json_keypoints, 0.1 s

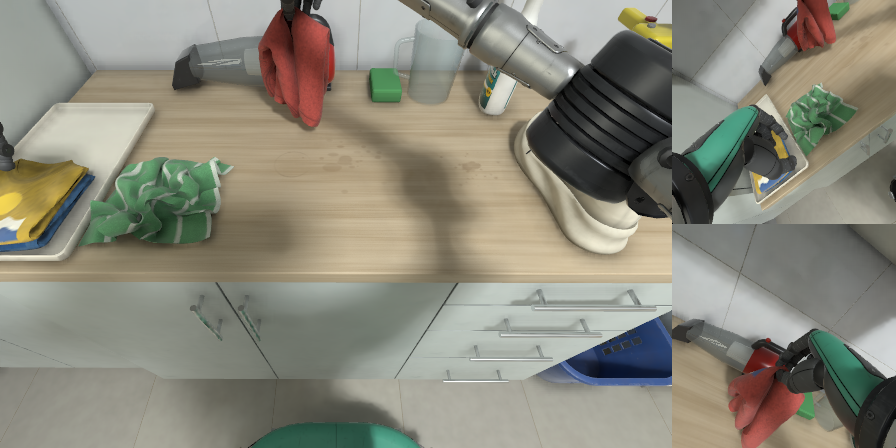R 713 76 1091, 37 16 -91, 93 -1 38, 0, tips 14 43 123, 21 57 126, 4 57 125, -13 51 121, -28 53 110. L 371 363 1060, -1 0 -100, -99 15 1, 17, tips 15 -24 124, 15 -69 125, 7 -43 74, -10 -40 66, -21 -39 60. Base. Head 0 46. Camera 131 0 1292, 60 0 -80, 0 -100 0
{"right": {"points": [668.2, 57.0, 1200.5, 703.7, 76.0, 1087.0, 722.2, 75.9, 1094.5], "thumb": [14.2, 42.8, 123.1], "index": [21.5, 57.0, 125.6], "middle": [3.6, 56.7, 125.3], "ring": [-12.6, 50.6, 121.3], "little": [-27.9, 52.7, 109.5]}, "left": {"points": [372.0, 363.2, 1180.0, 353.0, 365.8, 1060.1, 389.4, 360.4, 1059.8], "thumb": [14.7, -24.5, 124.3], "index": [15.4, -69.2, 125.5], "middle": [6.6, -43.3, 74.1], "ring": [-9.8, -40.1, 66.3], "little": [-21.0, -38.7, 59.6]}, "base": [0.0, 0.0, 0.000], "head": [0.001, 0.801]}

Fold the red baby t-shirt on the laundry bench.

{"right": {"points": [664.1, 57.2, 1201.7, 697.6, 76.2, 1087.6, 716.3, 76.0, 1094.8], "thumb": [16.2, 50.3, 120.6], "index": [20.7, 49.2, 122.7], "middle": [3.9, 53.6, 123.9], "ring": [-12.6, 51.0, 121.3], "little": [-27.8, 52.6, 109.5]}, "left": {"points": [372.0, 363.1, 1180.0, 353.0, 365.8, 1060.1, 389.3, 360.3, 1059.9], "thumb": [14.9, -24.8, 124.4], "index": [14.4, -69.1, 125.4], "middle": [6.5, -43.1, 73.3], "ring": [-9.9, -40.3, 65.6], "little": [-20.8, -38.7, 59.7]}}
